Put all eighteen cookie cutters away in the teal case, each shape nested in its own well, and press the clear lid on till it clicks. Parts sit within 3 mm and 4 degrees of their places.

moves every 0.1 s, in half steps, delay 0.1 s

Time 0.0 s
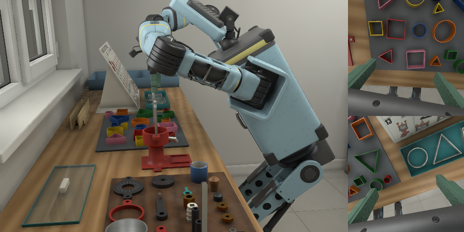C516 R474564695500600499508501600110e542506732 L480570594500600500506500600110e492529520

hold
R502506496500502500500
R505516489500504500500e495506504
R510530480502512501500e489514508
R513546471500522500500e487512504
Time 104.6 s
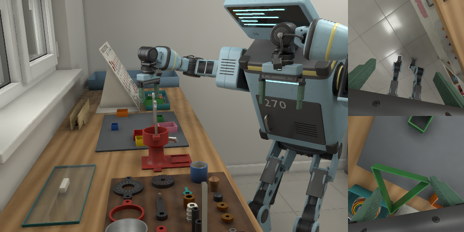C516 R470599672500600500431499428089e528568721 L581570524500600500422500562110e648530492

R546498589501534498500e582494538
R537500593500534500500e579496529
R525502596500532500500e567504523
R511504600500532500500e554504514
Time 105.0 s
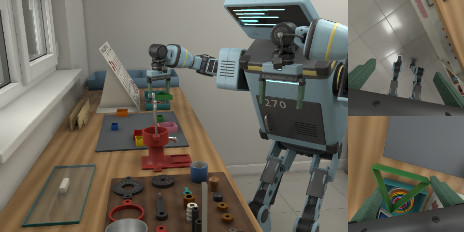C516 R480598695500600499413499450089e545568727 L581570524500600500422500562110e648530492

R500506601501534498500
R491506601501534498500
R480506600502534501500
R472506598502532501500
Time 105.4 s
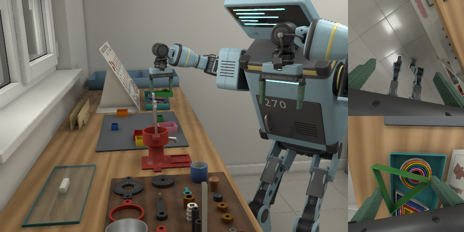C516 R478600717500600499403500474089e550568729 L581570524500600500422500562110e648530492

R469508590502528501500
R471512579502522501500
R477518558502514501500
R485522533
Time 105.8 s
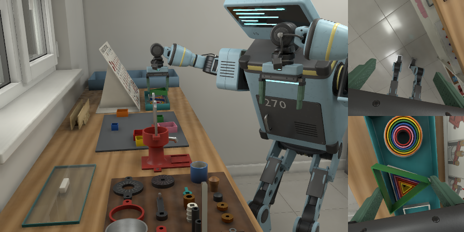C516 R473602733501600499401500490089e547567728 L581570524500600500422500562110e648530492

R492518512
R496508503
hold
hold
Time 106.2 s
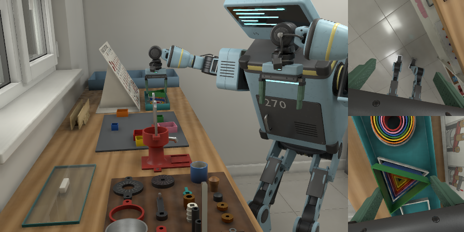C516 R472605736500600500400500491089e546568728 L581570524500600500422500562110e648530492

R498502499
R498506499
R498510499
R500512500
R500512500
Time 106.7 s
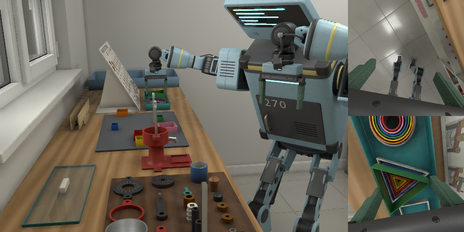C516 R472607736500600500400500491089e546568728 L581570524500600500422500562110e648530492

R500512500
R500510500
R500510500
R500512500
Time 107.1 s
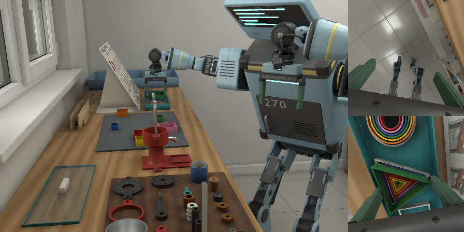C516 R472609736500600500400500491089e546569728 L581570524500600500422500562110e648530492

R500512500
R500510500
R500510500
R500512500
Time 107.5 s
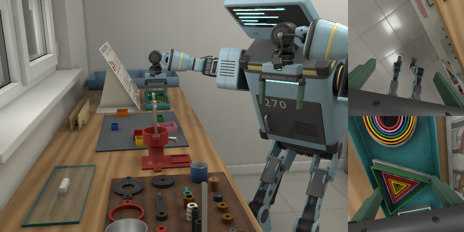C516 R472611735500600500400500491089e547570728 L581570524500600500422500562110e648530492

R500512500
R500510500
R500506500
hold
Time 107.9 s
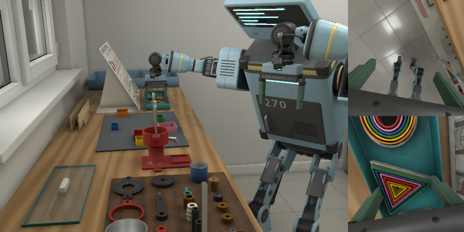C516 R472614735500600500400500491089e547571728 L581570524500600500422500562110e648530492

hold
R500502500498500499510
R500502500498500499503
R500496500500500500500
R502484501
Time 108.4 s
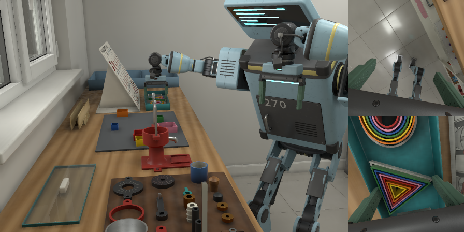C516 R472614735500600500400500491092e547571728 L581570524500600500422500562110e648530492

R501470494
R500458478
R502458456500500500460
R503472428500500500460
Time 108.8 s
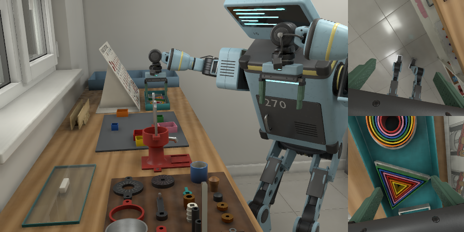C516 R472606732500600500400500491086e546569728 L581570524500600500422500562110e648530492

R503486407500500500462e494500499
R502492395e486496497
R500494394
R497494393
